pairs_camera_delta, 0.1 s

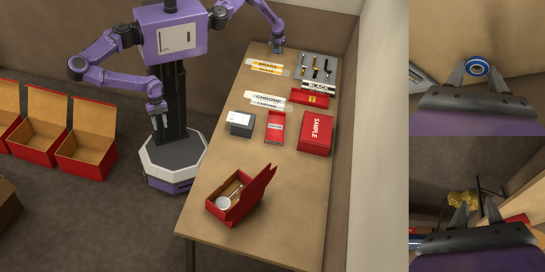R -215 -49 1821, 12 90 42, 94 -24 24, 40. L 484 -572 2456, 17 52 84, -67 -56 49, 53. Base. Camera 1440, 2 -67 -74

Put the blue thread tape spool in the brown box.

L: position x=+0 y=-4 z=-5 rotation rx=+0.0 ry=+0.2 rz=-0.2 grip=-8 | base forward=+0 left=+0 turn_left=+0.0
